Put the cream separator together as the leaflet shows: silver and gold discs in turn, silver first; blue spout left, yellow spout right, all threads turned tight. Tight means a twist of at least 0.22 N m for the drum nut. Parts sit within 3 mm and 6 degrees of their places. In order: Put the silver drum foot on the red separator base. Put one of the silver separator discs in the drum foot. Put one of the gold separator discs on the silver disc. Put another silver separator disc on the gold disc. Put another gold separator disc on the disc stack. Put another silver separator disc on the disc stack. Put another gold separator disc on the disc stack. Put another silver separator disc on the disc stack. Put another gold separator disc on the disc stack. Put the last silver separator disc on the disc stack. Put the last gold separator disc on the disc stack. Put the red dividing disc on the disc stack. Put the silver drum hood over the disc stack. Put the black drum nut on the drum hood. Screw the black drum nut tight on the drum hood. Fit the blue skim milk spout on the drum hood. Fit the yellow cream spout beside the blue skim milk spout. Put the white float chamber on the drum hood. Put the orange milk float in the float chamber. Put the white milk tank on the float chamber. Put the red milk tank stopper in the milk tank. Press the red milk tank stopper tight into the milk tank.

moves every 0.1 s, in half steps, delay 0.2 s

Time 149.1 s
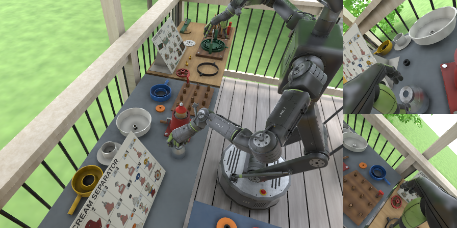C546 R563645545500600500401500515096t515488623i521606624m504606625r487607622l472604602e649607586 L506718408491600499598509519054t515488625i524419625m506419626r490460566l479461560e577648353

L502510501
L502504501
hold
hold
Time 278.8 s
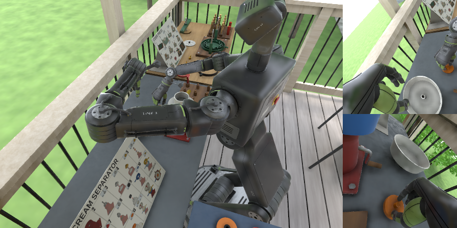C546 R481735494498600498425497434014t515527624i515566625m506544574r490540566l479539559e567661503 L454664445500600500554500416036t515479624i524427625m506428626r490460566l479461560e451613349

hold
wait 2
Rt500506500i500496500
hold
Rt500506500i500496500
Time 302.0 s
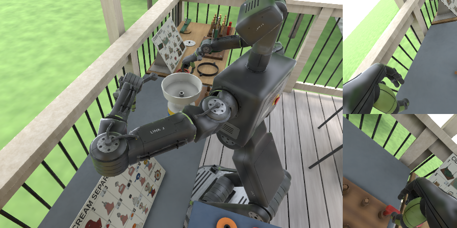C546 R526709547500600500405500531019t515523624i515571625m506543574r490540566l478539559e619638520 L451664421500600500560500420034t515478624i523430625m506429625r490460566l479461560e460615325

hold
L503496499
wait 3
R505504502
R510512507
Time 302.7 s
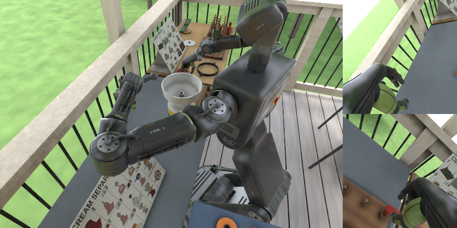C546 R526708547500600500405500531019t515523624i515571625m506543574r490540566l478539559e619638520 L452664421500600500560500420034t515478624i523430625m506429625r490460566l479461560e460615325

R512522508
R508526506
R504528502
R503526499
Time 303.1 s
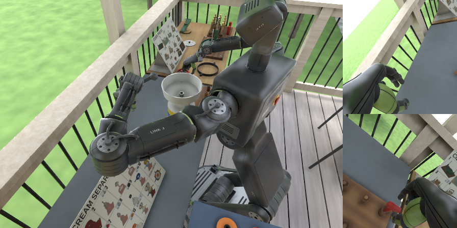C546 R528712548500600500405500531019t515523624i515571625m506543574r490540566l478539559e619639520 L452664421500600500560500420034t515478624i523430625m506429625r490460566l479461560e460615325

R501518498
R501510498
hold
hold
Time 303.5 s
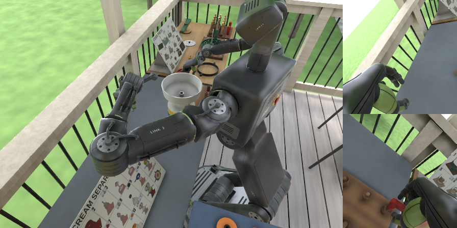C546 R528717549500600500405500531019t515523624i515571625m506543574r490540566l478539559e618641520 L452664421500600500560500420034t515478624i523430625m506429625r490460566l479461560e460615325

hold
hold
hold
R502498501
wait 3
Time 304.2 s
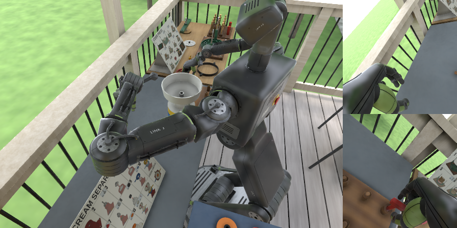C546 R528718549500600500405500531019t515523624i515571625m506543574r490540566l478539559e618641520 L452664421500600500560500420034t515478624i523430625m506429625r490460566l479461560e460615325

Rt500505500i500496500
hold
Ri500495500
Rt500504500i500495500
Rt500503500i500495500
Rt500503500i500495500
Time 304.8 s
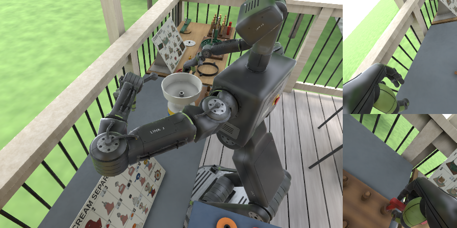C546 R528718549500600500405500531013t515528624i515567625m506543574r490540566l478539559e618641520 L452664421500600500560500420034t515478624i523430625m506429625r490460566l479461560e460615325

Rt499503500i500495500
Rt499504500i500495500
Rt500504500i501495500
Rt500504500i501495500
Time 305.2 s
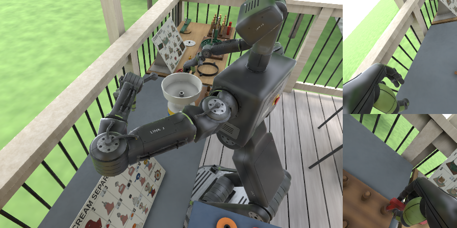C546 R528718549500600500405500531007t515531624i516562626m506543574r490540566l478539559e618641520 L452664421500600500560500420034t515478624i523430625m506429625r490460566l479461560e460615325

Rt500502499i500497499
Rt501508497i501491496m500500499r500501499l501500499
Rt502515495i503485494m500500497r500500497l501500497
Rt502517494i503484494
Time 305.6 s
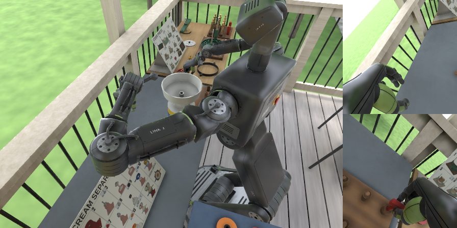C546 R528718549500600500405500531003t515533625i516558626m506543574r490540566l478539559e618641520 L452664421500600500560500420034t515478624i523430625m506429625r490460566l479461560e460615325

Rm500500497r500500497
Rm500500497r500500497l501500498
Rm500500497l501501498
Rm500500497r500500497l500501498
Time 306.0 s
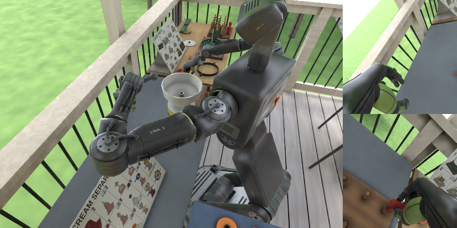C546 R528718549500600500405500531001t515535624i517557625m506543571r490540563l479539557e618641520 L452664421500600500560500420034t515478624i523430625m506429625r490460566l479461560e460615325

Rm500500497r500500497l500500498
R501490498
R501478498m500500497r500501498l500501498
R503466499
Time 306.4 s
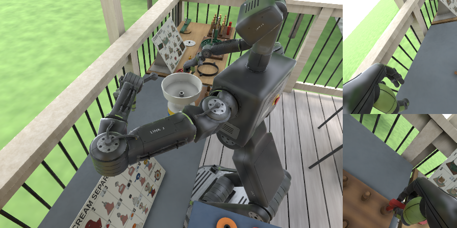C546 R528718549500600500405500531001t515535624i517557625m506544567r490540560l479540554e618641520 L452664421500600500560500420034t515478624i523430625m506429625r490460566l479461560e460615325

R503462499
R503458499t503515495m500501498r499501499l500501499
R501454498
R499440488
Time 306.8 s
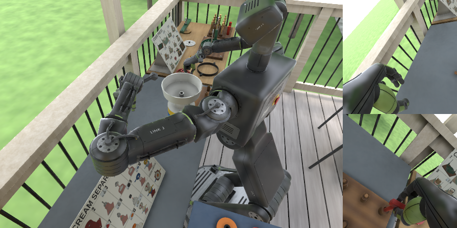C546 R528712549500600500405500531001t515535624i517557625m506544565r491541558l479541552e619639520 L452664421500600500560500420034t515478624i523430625m506429625r490460566l479461560e460615325

R498422475r500501499l500500499
R495404458
R490390445e512460503
R488384433
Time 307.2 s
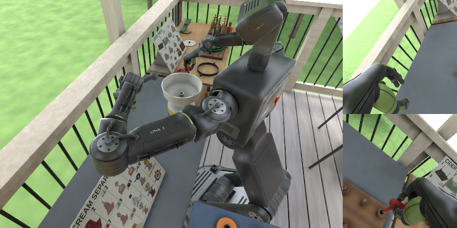C546 R528699546500600500405500531001t515535624i517557625m506545563r490542557l478542551e622635520 L452664421500600500560499420034t515478624i523430625m506429625r490460566l479461560e460615325

R490386430
R488388424
R485390421
R485396417
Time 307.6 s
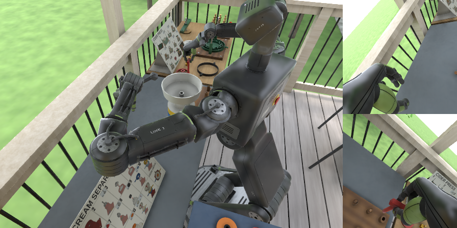C546 R525676533500600500405500532001t515535624i517557625m506545563r490542556l478542551e624627521 L452664421500600500560500420034t515478624i523430625m506429625r490460566l479461560e460615325

R485400412501500498500
R483406405e446456509
R481410400
R481420395
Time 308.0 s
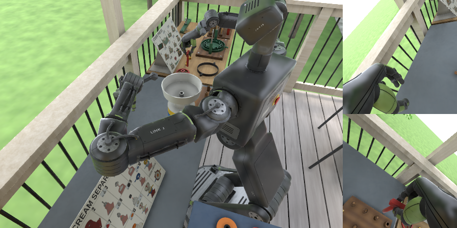C546 R521653516500600500405500532001t515535624i517557625m506545563r490542556l478542551e618621522 L452664421500600500560500420034t515478624i523430625m506429625r490460566l479461560e460615325

R482430389
R481442382
R479456376e400442479
R478474374e396442469
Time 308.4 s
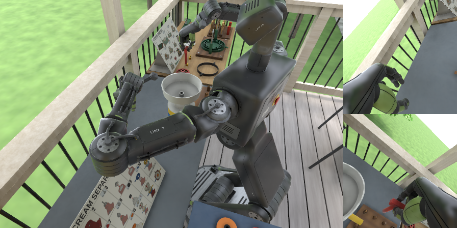C546 R517635493500600501405499532001t515535624i517557625m506545563r490542556l478542551e603610523 L452664421500600500560500420034t515478624i523430625m506429625r490460566l479461560e460615325

R478496372
R480514388500502500500 L503498499
R486526415
R492536448498500499500
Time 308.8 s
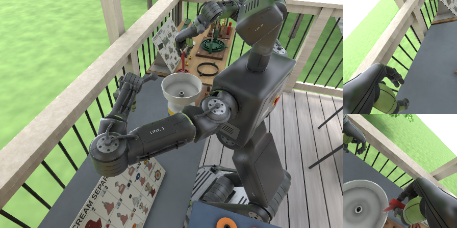C546 R511630466500600500405500532001t515535624i517557625m506545563r490542556l478542551e581599517 L452664421500600500560500420034t515478624i523430625m506429625r490460566l479461560e460615325

R500544480
R503550497
R504554502
R502546501
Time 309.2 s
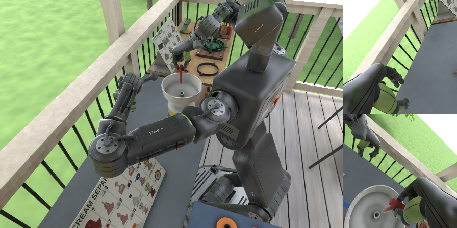C546 R508638453500600500405500532001t515535624i517557625m506545563r490542556l478542551e569598512 L451664420500600500560500420034t515478624i523430625m506429625r490460566l479461560e460615325

R503532499
R503516499
hold
Rt504516495r500501499
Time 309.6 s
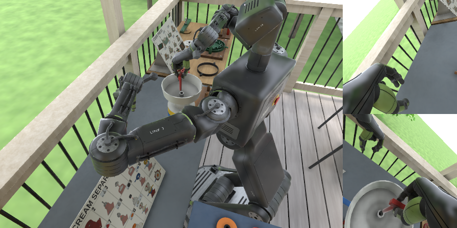C546 R508648453500600500405500532001t515535624i517557625m506545563r490542556l478542551e567604513 L452664421500600500560500420034t515478624i523430625m506429625r490460566l479461560e460615325

hold
hold
hold
hold
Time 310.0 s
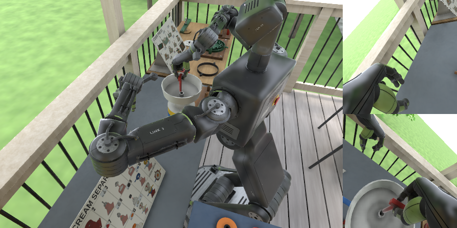C546 R508649453500600500405500532001t516535624i517557625m506545563r490543556l478542551e567605514 L452664421500600500560500420034t515478624i523430625m506429625r490460566l479461560e460615325

R504498500
hold
R504498502
R504498502
hold
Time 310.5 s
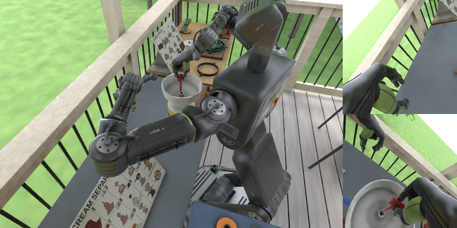C546 R508648453500600500405500532001t517535624i517557625m506545563r490543556l478542551e568605514 L452664421500600500560500420034t515478624i523430625m506429625r490460566l479461560e460615325

R504498500
R510498498500504500500t501515495
R515496496501508503500
R512496497
R507498499500502500500
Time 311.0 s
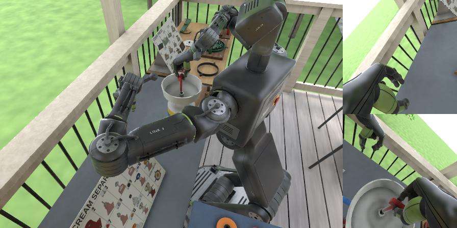C546 R509648453500600500406500534001t516535624i517557625m506545563r490543556l478542551e568605514 L452664421500600500560500420034t515478624i523430625m506429625r490460566l479461560e460615325

hold
hold
hold
hold
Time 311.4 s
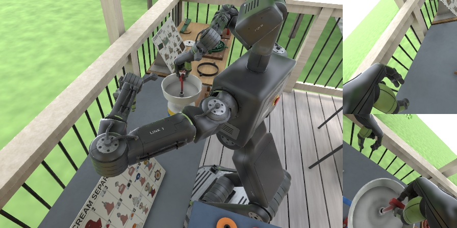C546 R510648453500600500407500536001t516535624i517557625m506545563r490543556l478542551e567604513 L452664421500600500560500420034t515478624i523430625m506429625r490460566l479461560e460615325

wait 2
R503500499
R503502499
R503504499
R503504499
R503502499
R502502501
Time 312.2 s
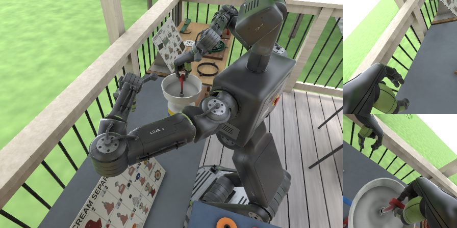C546 R510649453500600500407500536001t516535624i517557625m506545563r490543556l478542551e567605513 L452664421500600500560500420034t515478624i523430625m506429625r490460566l479461560e460615325

R504502502
R503502503
R503502503
R502504501
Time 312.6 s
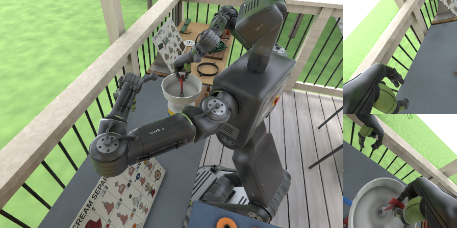C546 R510650453500600500407500536001t516535624i517557625m506545563r490543556l478542551e567605513 L452664421500600500560500420034t515478624i523430625m506429625r490460566l479461560e460615325

hold
R503502499
R504502500
R504504500
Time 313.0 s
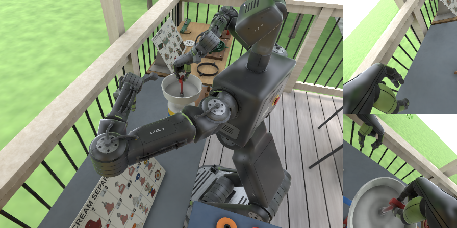C546 R510651453500600500407500536001t516535624i517557625m506545563r490543556l478542551e567606513 L452664421500600500560500420034t515478624i523430625m506429625r490460566l479461560e460615325

R504504500
R503504499
hold
R503498499
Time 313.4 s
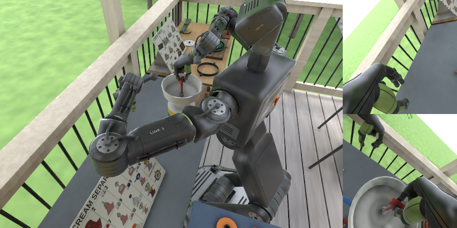C546 R510652453500600500407500536001t516535624i517557625m506545563r490543556l478542551e567606513 L452664421500600500560500420034t515478624i523430625m506429625r490460566l479461560e460615325

hold
hold
R504498502
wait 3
R503496499
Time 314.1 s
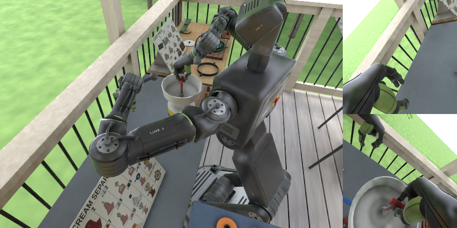C546 R510652453500600500407500536001t516535624i517557625m506545563r490543556l478542551e567607513 L452664421500600500560500420034t515478624i523430625m506429625r490460566l479461560e460615325

R503492499
R502490501
R504490502
R504492500
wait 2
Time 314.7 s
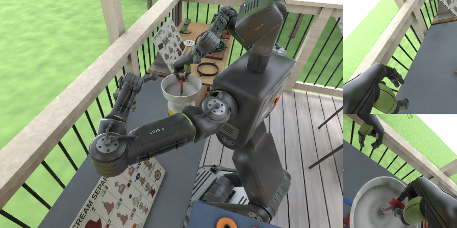C546 R510651453500600500407500536001t516535624i517557625m506545563r490543556l478542551e567606513 L451664421500600500560500420034t515478624i523430625m506429625r490460566l479461560e460615325

hold
R502498501
R504496502
hold
R504498500
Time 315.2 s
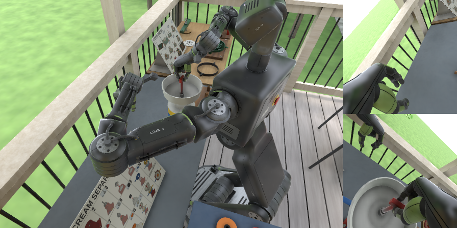C546 R510651453500600500407500536001t516535624i517557625m506545563r490543556l478542551e567606513 L451664421500600500560500420034t515478624i523430625m506429625r490460566l479461560e460615325

R504502500
R504504502
hold
R502502501
